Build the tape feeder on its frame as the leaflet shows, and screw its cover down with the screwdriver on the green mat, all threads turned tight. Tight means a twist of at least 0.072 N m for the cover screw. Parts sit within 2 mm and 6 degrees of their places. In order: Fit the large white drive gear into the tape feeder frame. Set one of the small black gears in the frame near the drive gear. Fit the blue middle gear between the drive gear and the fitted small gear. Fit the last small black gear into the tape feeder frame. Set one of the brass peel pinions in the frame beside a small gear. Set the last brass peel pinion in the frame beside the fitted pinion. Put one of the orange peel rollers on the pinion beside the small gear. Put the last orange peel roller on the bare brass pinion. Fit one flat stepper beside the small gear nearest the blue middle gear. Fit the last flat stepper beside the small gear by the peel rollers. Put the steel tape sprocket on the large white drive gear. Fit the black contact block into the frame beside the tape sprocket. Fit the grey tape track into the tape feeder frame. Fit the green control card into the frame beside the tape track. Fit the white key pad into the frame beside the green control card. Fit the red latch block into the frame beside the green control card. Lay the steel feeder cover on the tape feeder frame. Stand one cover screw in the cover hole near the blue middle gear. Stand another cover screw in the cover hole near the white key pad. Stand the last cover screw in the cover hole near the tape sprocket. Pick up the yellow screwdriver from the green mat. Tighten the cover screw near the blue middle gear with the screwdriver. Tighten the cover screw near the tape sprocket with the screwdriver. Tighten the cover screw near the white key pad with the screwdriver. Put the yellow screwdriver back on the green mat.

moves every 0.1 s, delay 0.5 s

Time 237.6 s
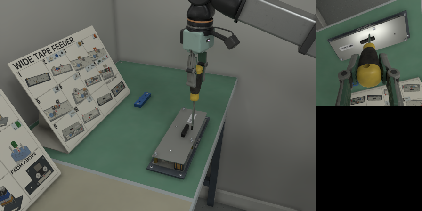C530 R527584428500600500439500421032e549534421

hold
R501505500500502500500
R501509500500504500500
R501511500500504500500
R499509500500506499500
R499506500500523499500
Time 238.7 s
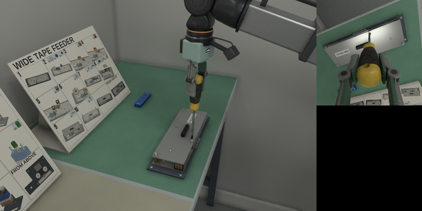C530 R526589425500600500432500427032e549539417

R500504500500569500500
R500504500500569500500
R500504500500569500500
R499504500500569500500
R499504500500569500500
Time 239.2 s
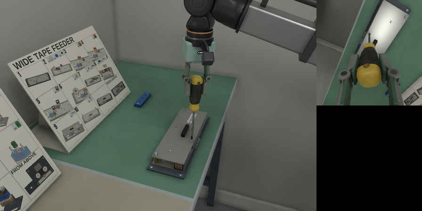C530 R527589425500600500400500495032e549539416

R500504500500569500500
R500504501500569500500
R500504501500569500500
R500504501500569500500
R500504501500569500500
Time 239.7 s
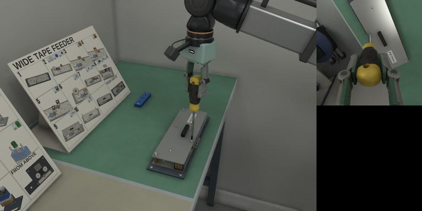C530 R527589425500600500440500580032e549539416

R499504501500569499500
R499504501500569499500
R499504501500569499500
R501504501500569500500
R501504501500569500500
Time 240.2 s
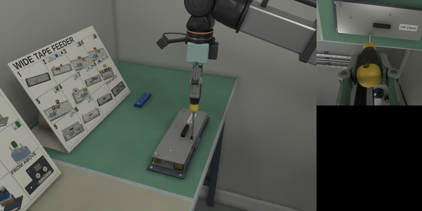C530 R527589425499600500540500592032e549539416

R501504501500570500500
R500504501500570499500
R500504501500569499500
R500504501500569499500
R500504501500565499500
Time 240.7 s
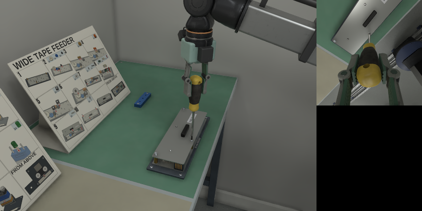C530 R526589425500600500596501528032e549539416

R499504499501548499500
hold
hold
R500504500
R501504500500501500500
